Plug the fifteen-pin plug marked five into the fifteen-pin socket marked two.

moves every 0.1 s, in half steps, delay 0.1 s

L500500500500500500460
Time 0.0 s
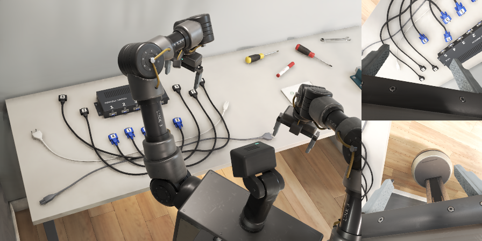C548 R614784488500600500584500446110e629701418 L521771541500600500416500554110e487704486

L495510505500512500460
L484526515500532500460
L472548530500558500500
R500500500 L461566542500580500472
L455578548500592500500
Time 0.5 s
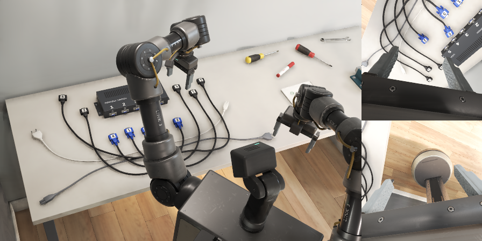C548 R614784488500600500584500446110e629701418 L517777544500600500432500573073e485706488

L455580548500598500500e479538536
L457580547502598500500e477544542
L458582545502600500500e480546540
L458584545502598500500e479550542
L458586543500598500500
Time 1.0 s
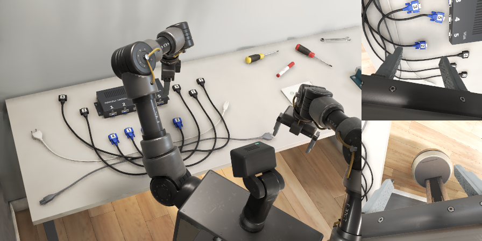C548 R614784488500600500584500446110e629701418 L507797556500600500506500600066e481715497

L461588542500598500500
L463590540502598500500
L466590537502598500500
L468592535502600499500
L472588528500594498500
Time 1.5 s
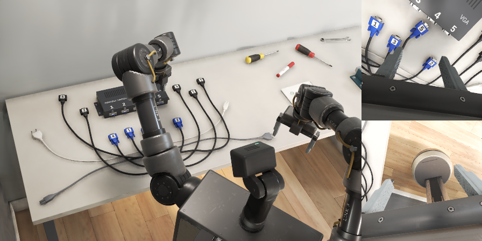C548 R614784488500600500584500446110e629701418 L498818565500600500576501565066e480725506

L478580523500582500500
L485564517502566500500
L491548512502550500500
L495528505502530499500
L498512501
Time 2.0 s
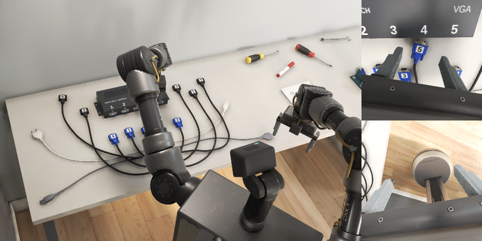C548 R614784488500600500584500446110e629701418 L494834570500600499599500513066e483733513

hold
L500498500500500500500
hold
hold
R492506506503512505460 L500504490510500502492
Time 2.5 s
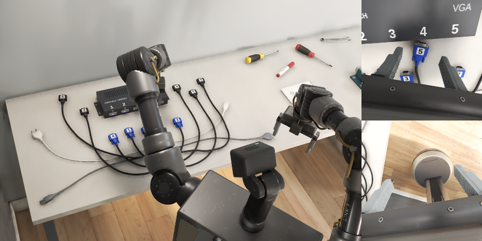C548 R614784488500600500584500446110e629701418 L493835570500600500600500510066e482734513

R484514513504524509460 L501510480522500503500
R474524522506538516460 L503520470536500505500
R468528527507546520460 L504528466546500505500
R463532532507552522460 L506536468552500505500
R463532532506554524469 L504542474552500505490
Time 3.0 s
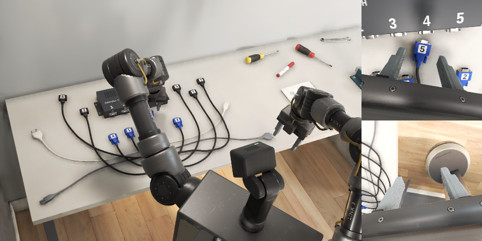C548 R609789492490599505567510427060e635704422 L494840565497597524599501510058e473732507

R463532532504554526500 L502540484543500502500
R463532532501554529500 L502536492531500501500
R464532530497552530500 L500526498518500502500
R464532530495550530500 L500518500508500502471
R464532530492550531500
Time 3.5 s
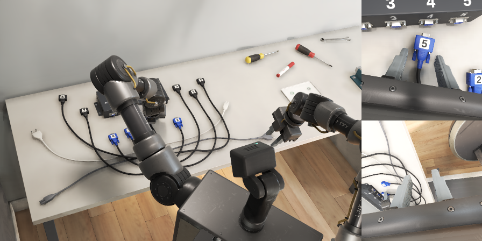C548 R600796500473595514526521406036e647713430 L494848562495587550599500510041e464739506

R464530530492550533500
R462530530490548532500
R462530530487548534500
R462530528483546535500
R462530528481546534500 L500498498
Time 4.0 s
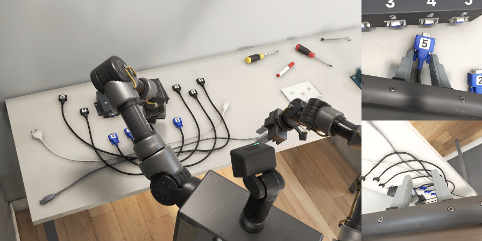C548 R592804507455587520481513403036e657727438 L494848562495586550600500510029e464740506

R460530527479544536500 L507484496
R460530527477544535500 L516468494500504500500
R461528525474542537500 L536456486504520499500
R461528523474540537500 L555454477508542500500
R461528523472538536500 L568462468515564500500
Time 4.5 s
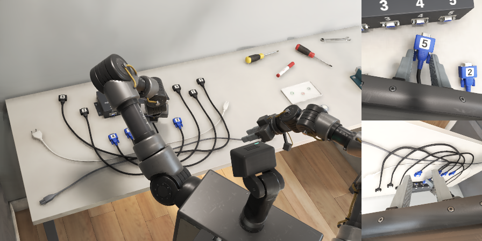C548 R582811513439576523448484416036e663744446 L499843560499586551600500502029e464736504

R459528523470536536500 L571472464517578496500
R457528522466534537500 L571482462516586492500e411558445
R457530522464532538500 L576484461517588490500e422558450
R459528523462532538500 L576488459515588489500e443552463
R462528521462530538500 L577490457514588487500e460548478
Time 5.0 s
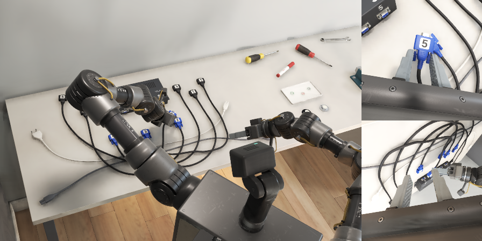C548 R572818519425562524438447443036e664763451 L515837551537578551581500441029e447744492

R460528519460528537500 L575494457512588484500e473546491
R458528518457526539500 L574496452511588482500e486548507
R456526518456524536500 L568498449507588481500
R459526516456522534500 L565500446505588481500
R462524513460520527500 L554500448502578482500
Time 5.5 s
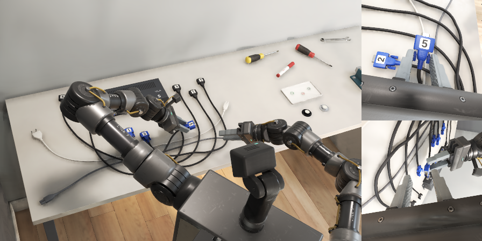C548 R563824524414545523450415480036e660784455 L533836540572567517522500403029e441755491

R468522511463518517500 L543502453500566485500e516552537
R475518508469514509500 L531500460499552489500
R483514504476510506500 L520502468498538493500
R491506502 L511500480499522496500
R496502499496504501500 L504500491499510498500
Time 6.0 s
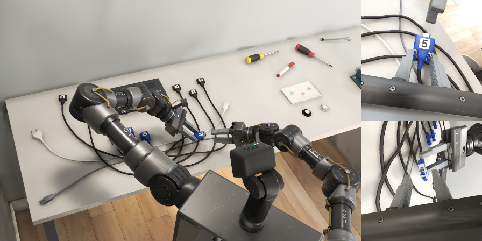C548 R556829526411541522460409509036e653794456 L541836530578560482477500403029e445765499

hold
hold
hold
R480510505500498500497
R458520510498498500494
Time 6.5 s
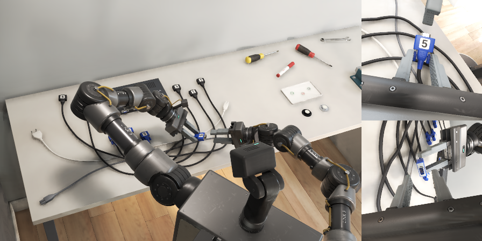C548 R556829526412541523460409510036e653794456 L541836530578559480475500403029e446764501

R445524513
R452522511498500500496
R469516509
R481510503
R491502502500500500500
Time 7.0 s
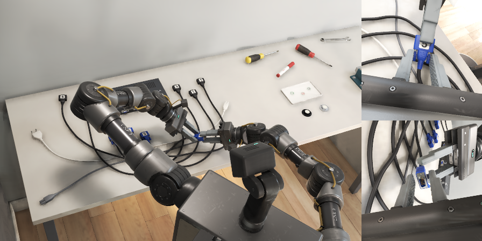C548 R546834529412541522460409511026e642796459 L541836530578559480475500403029e446764501

hold
hold
R500500500500500500474
hold
hold
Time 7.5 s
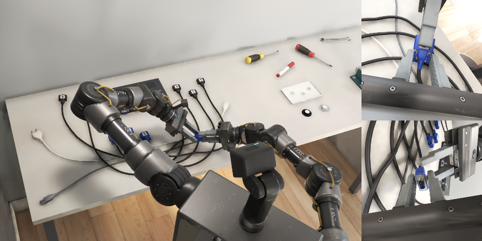C548 R545834529412541522460409511016e640796459 L541836530578559480475500403029e446764501

hold
L500500500500500500523
hold
hold
hold
R500498500506498500500
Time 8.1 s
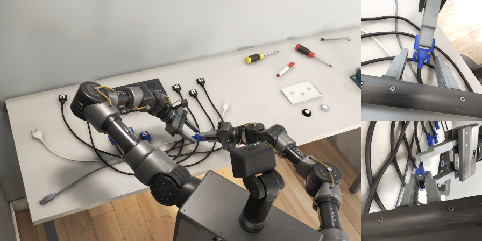C548 R545834529412541521460409511014e640796459 L541836530578559480475500403053e446764501

R500498500535484490500
R500500500570468483500
R500500500597454477500
R500500498607450475500
R502498499609450476500
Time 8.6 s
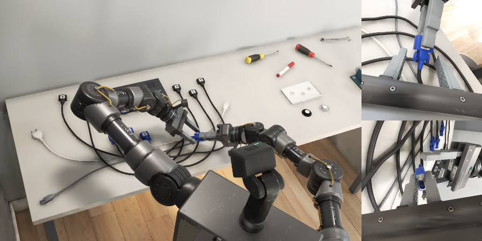C548 R545834529412542521454417470014e641793460 L541836530578559480475500403052e446764501

R502500499610450474500
R502500500610448474500e491464504
R500500500612448474500
R500500500610450474500
R502502500612450474500e494482500
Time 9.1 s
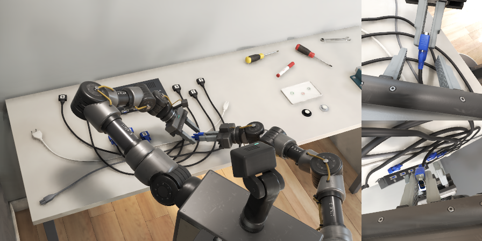C548 R545834529411541521472487405014e640785460 L541836530578559480475500403052e446764501

R502500500612450472500e496490501 Le500500500
R500500500612448472500e498498500 Le502500500
R500500502610450474500
R500500502610450474500
R501502502601454476500
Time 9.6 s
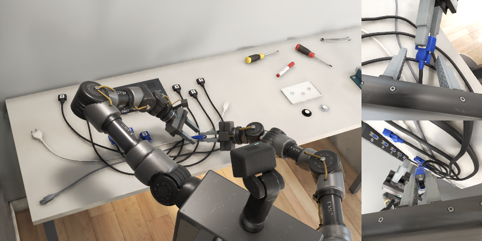C548 R545834529411541521516571431014e638782461 L541836530578559480475500403052e446764501

R502500500588462479500
R502500500557476485500
hold
hold
hold
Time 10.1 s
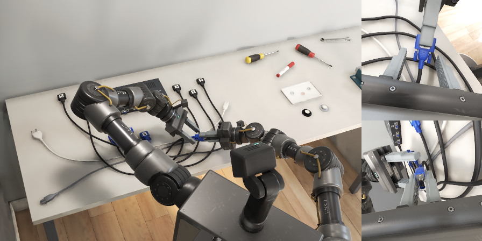C548 R545834529411541521539591489014e635779461 L541836530578559480475500403052e446763501

L502500499498500500489
L503500497496498499467
L503500497
hold
hold
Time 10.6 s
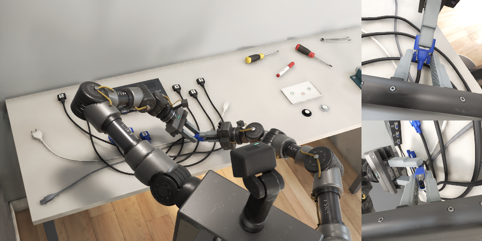C548 R545834529411541521539591488014e635779461 L542836529579558479476498403030e446764501

R500500502500500498516
hold
hold
hold
R505498497500500500520
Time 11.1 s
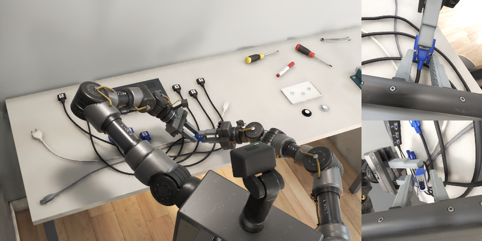C548 R545834529412542521540591488030e635779461 L542836529579558479476498403030e446764501

R527484492
R551470486 L500498502502498500500
R562458483 L497498512501484502500e472534479
R558456482 L493496519503466505500e462538464
R550454482 L490498524503456505500e466512463
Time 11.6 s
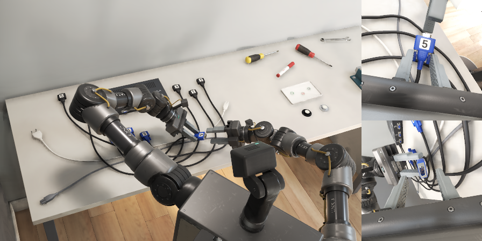C548 R554829526412542522540591488050e642773460 L542836531579559484482498402030e445766500

R552446480 L486496530502444507500e486462472
R564430475 L484498537500424510500e494442476
R569418472 L483494543497404512500
R559420471 L481494543495394511500
R541438477 L480496538496398509500e519490523
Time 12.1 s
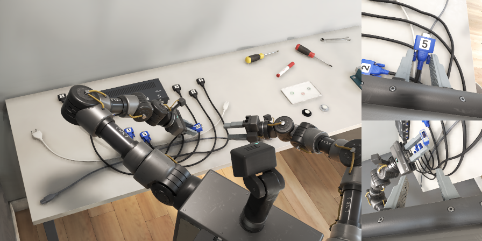C548 R568813521412542522540591488050e655758454 L538835539570565529540498409030e440761493

R526460488 L482498532496414507500
R516476494 L485498527496428507500
R512482495 L490496522496436507500
R510484494 L493496519495438505500e674368579
L496498517495436503500e700384573
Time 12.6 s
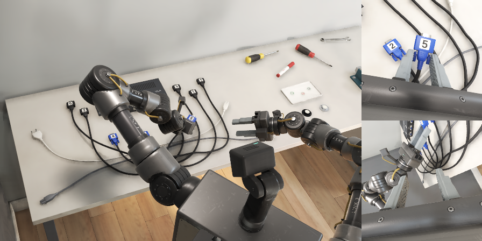C548 R573805518412542521540591488050e661750449 L534835546534570562588499452030e455748503

L493500519494436500500e717406556
L490500522493432502500e723426539
L485498527491422502500e684470532
L481496528491410502500e628518534
L472494530493402494500e568534532
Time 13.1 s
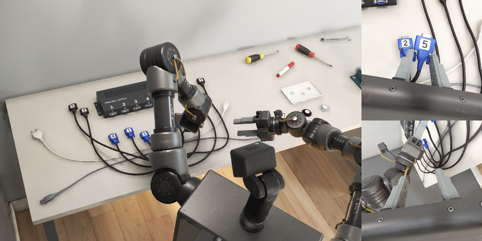C548 R574804518412542521540591488050e662750449 L532834551497575567600499506030e500729515

L465496532494398482500e530526520
L459496531497404470500
L458496529500412461500
L453496523504424458500
L450496520507434456500
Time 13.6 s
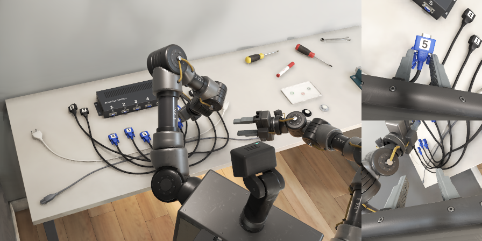C548 R573804518412542521540591488050e662750449 L524834559468582548566483573030e506734519

R500500500 L443496515508446459500
L440498508509460463500
L434496502512474470500e387518467
L431498495510486478500
L426498490504502491500
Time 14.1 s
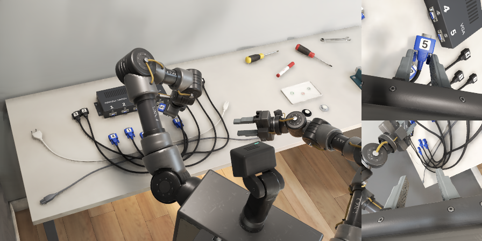C548 R573804518412542521540591488050e662750449 L510833561478587545529462588030e482737515

L421502484499518506500
L419504480493536519500
L418504475489550528500e420522449
L420508472485560533500e425524446
L424510473484568537500e433524446
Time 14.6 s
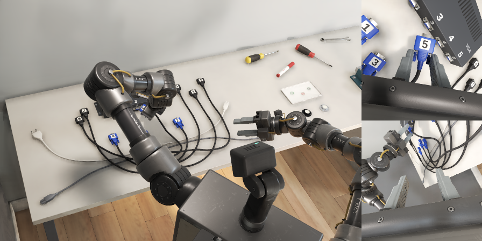C548 R573804518412542521540591488050e662750449 L491834557481586546552469579030e457745504

L430522474482568539500e436538453
L437532478484564537500e446540460
L451540483486552530500e460540471
L468540490491536520500e473532483
L481534493495520511500e485524492
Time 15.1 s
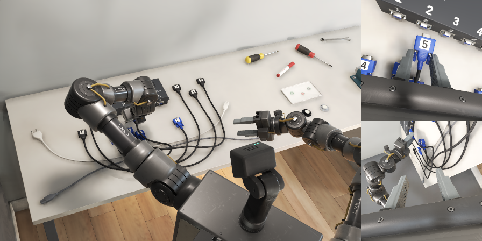C548 R573804518412542521540591488050e662750448 L476840552481587546589496545030e443753493

L491528496499510506500e492518498
L494520500
L495510505501502502500
hold
hold
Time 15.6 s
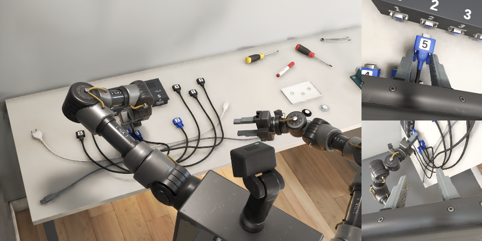C548 R573804518412542521540591488050e662750448 L474846552480587546592500539030e441758493

hold
hold
L499500504501500502500
L496500507
L495502511501498502500
L495500513501498502500
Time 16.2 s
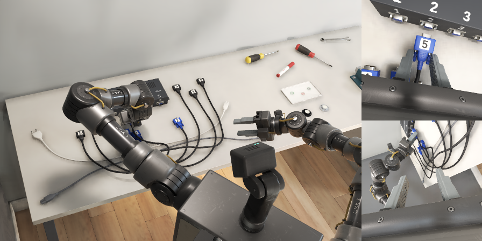C548 R573804518412542521540591488050e662750449 L474845553479586546592500540030e441758493

L495502513
L495500513
L495500513
L495500511
L495500513
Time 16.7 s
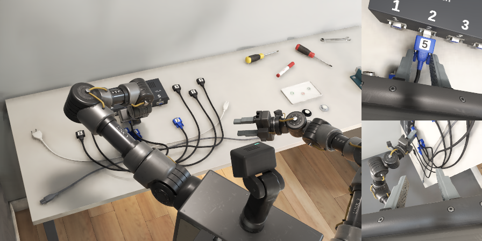C548 R573804518412542521540591488050e662750449 L473845556478586546591501541030e442759494

L492500516
L491502520
L490502522
L487502526
R497502505500500500500 L486502530
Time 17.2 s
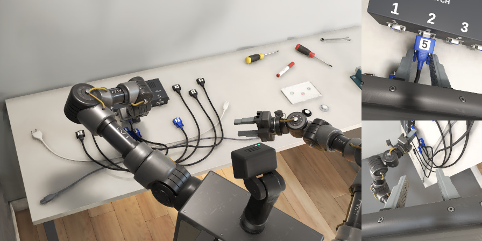C548 R574804517412541521540591489050e662750448 L472845557479587545591501540030e442760494

L499504504500500500500
L499504504504498501500
hold
hold
R502500499 L497502505
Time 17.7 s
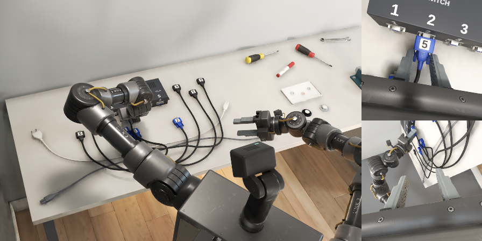C548 R573804518412541521540591489050e662750449 L472845557479586546591501541030e442760494

hold
hold
L500502502503500503500
L500502498
L501502496
